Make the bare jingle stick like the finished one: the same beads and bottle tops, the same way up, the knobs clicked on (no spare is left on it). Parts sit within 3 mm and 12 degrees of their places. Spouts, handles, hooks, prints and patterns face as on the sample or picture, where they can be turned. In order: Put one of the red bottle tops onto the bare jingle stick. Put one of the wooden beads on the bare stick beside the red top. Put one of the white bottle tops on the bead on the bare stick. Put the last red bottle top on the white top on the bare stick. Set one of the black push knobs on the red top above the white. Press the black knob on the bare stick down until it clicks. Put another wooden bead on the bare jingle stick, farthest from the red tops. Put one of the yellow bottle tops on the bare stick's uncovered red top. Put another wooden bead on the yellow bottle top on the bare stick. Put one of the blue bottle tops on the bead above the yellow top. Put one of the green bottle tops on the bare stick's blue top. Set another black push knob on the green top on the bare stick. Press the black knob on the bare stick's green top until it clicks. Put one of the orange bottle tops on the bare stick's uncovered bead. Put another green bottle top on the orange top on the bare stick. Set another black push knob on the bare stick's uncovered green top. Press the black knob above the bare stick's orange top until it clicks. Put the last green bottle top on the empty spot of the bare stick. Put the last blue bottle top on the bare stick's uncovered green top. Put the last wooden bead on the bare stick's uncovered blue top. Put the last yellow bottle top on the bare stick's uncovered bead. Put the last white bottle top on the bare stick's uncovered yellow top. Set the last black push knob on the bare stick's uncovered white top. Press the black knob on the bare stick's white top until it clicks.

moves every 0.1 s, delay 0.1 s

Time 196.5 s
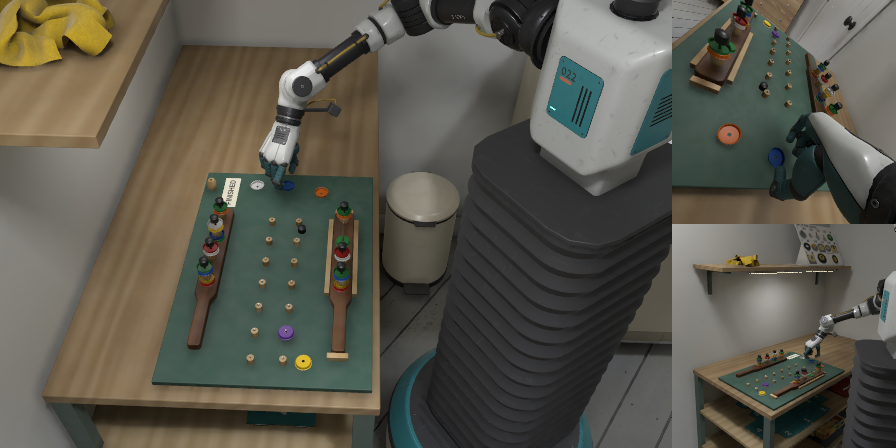C545 R472753537500600500463500407024t516520607i516574608m506544574r490540566l478539559e545663576

hold
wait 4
R500501499
R500505499
R500508499
R500509499
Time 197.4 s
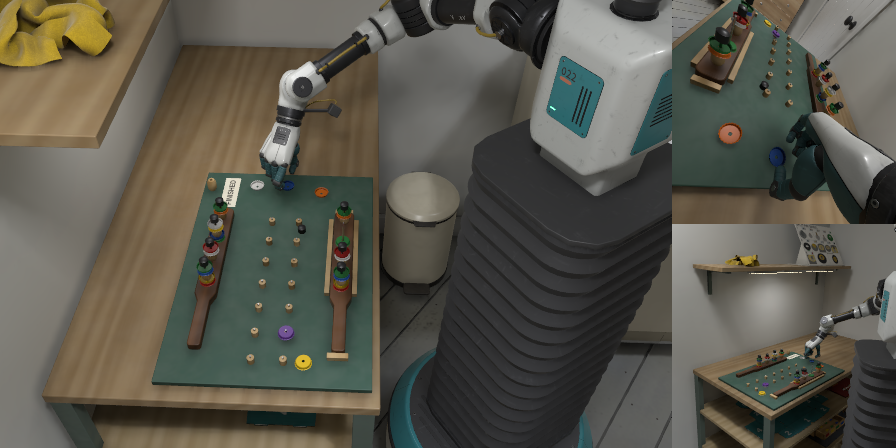C545 R472754537500600500463500407024t516520607i516574608m506544574r490540566l478539559e546666575

R500508499
R501505499
R501503499
hold
hold
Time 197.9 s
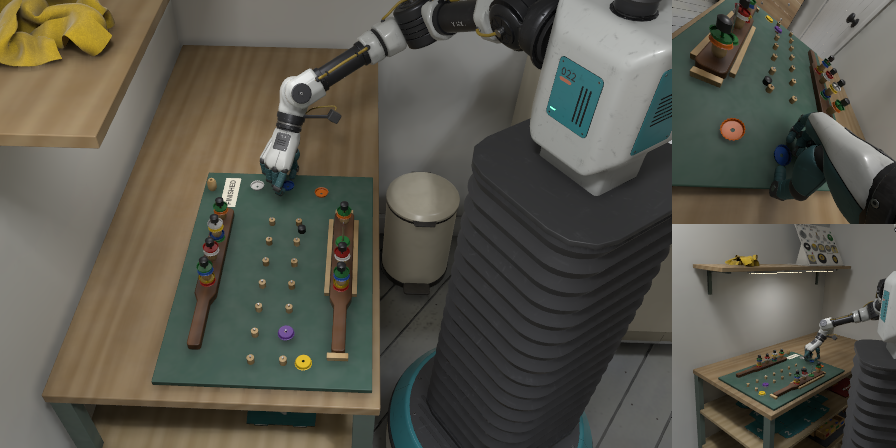C545 R472758537500600500463500407024t516520607i516574608m506544574r490540566l478539559e547671573

hold
Rt501504500i501495500
hold
Ri501495500
Rt500503500i500495500
Rt500502500i500495500
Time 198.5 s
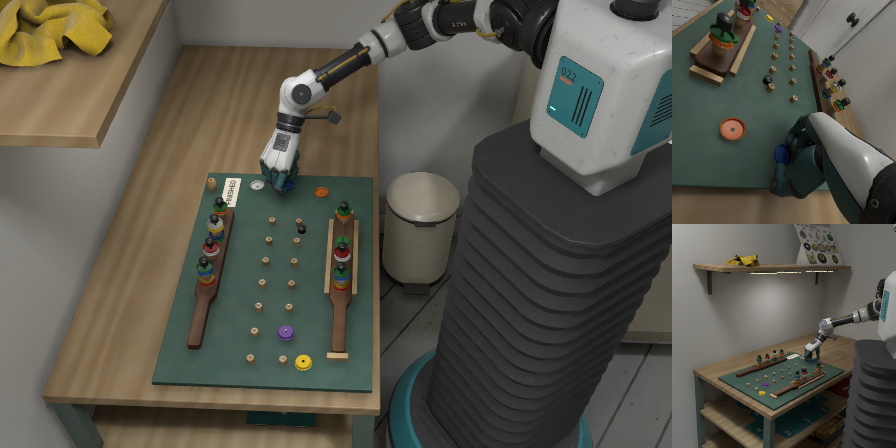C545 R472758537500600500463500407018t517524607i517569608m506544574r490540566l478539559e547671573

Rt500502500i500495500
Rt500499499i500499499
Rt500502499i500498499m500500498r500500498l501500499
Rt501503498i501497498m500500497r500500497l501500497
R500494498t501504499i501496499m500500497r500500497
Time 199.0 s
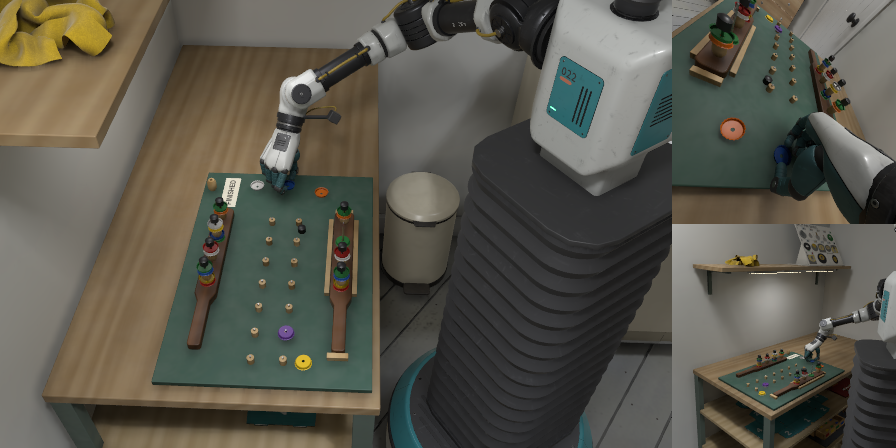C545 R472758538500600500463500407015t517525606i517566608m506544573r490540565l479539559e547670573

R500489494m500500497r500500497l501500497
R500483482501502500500t499503499i500494498m500500497r500500497
R501479468501504500500m500500497r500500497l500500498
R505477453500506500500i501494498m500500497r500500497l500500498
R509477445500507500500
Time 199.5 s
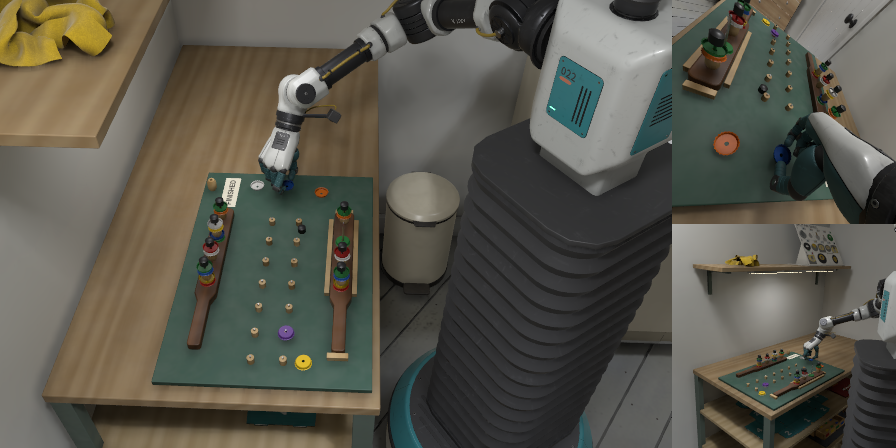C545 R472752530500600501460501408014t517526607i517566608m507544568r490540561l479539555e547667575

R517478443500508500500m500500497r500501498l500501498
R522478444500509500500
R530479447500509500500
R536480451499509500500m500501499r500501499l500501499
R543481457500509500500
